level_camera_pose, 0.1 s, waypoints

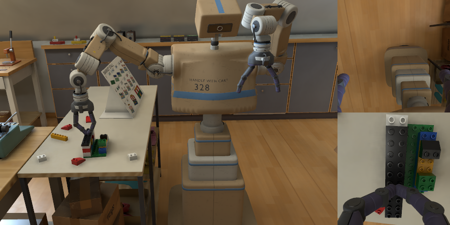R -371 569 1207, 1 100 1, 100 -1 9, 0, tips 0 -3 145, 0 7 146. L 332 373 1132, 0 100 0, -100 0 3, 126, tips 0 75 146, 0 -74 147. Base. Camera 666, -1 38 93, 100 3 0
R407642552501600501600499509000t500500500i500500500 L583593533500600500400500503126t500500500i500500500 B500500500

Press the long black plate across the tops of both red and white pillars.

R408643544501600500600499509000t500499500i500498499 B501500501
